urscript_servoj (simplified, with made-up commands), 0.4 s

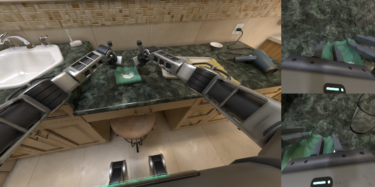R joints 67 9 -65 43 -117 39 -6, 716 -43 43, 63 41 -66, 55 -84 0, 29. L joints 66 6 -60 46 -138 52 19, 708 55 43, 62 -20 -76, -30 -95 0, 30. Torso joints 316. Base. Head -8 50. Camera 116 -11 430, 64 -9 -77, -14 -99 0
right: servoj([1.1691, 0.1654, -1.1289, 0.7546, -2.0348, 0.6756, -0.1003])
right: rq_move(187)
left: servoj([1.1600, 0.1119, -1.0462, 0.8016, -2.4041, 0.9126, 0.3351])
left: rq_move(185)
set_torso([0.316])
set_base([0.000, 0.000, 0.0000])
set_head([-0.1393, 0.8730])

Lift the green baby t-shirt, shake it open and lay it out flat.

right: servoj([1.1372, 0.1297, -1.1150, 0.6672, -1.9943, 0.6001, -0.1890])
left: servoj([1.1467, 0.0736, -1.0516, 0.7030, -2.3974, 0.8411, 0.2992])
left: rq_move(192)
set_base([0.000, 0.000, -0.0002])
set_head([-0.1403, 0.8752])
